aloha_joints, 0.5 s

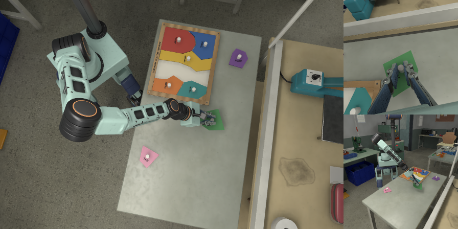R joints 22 57 51 121 25 -20 102, 535 294 83, 45 53 -72, 77 -63 1, 17. Torso joints 376. Camera 570 21 1164, -15 13 -98, 63 78 1
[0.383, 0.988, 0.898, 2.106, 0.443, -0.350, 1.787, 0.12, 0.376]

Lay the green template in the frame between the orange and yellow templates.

[0.520, 0.992, 0.963, 2.270, 0.258, -0.171, 1.641, 0.00, 0.376]
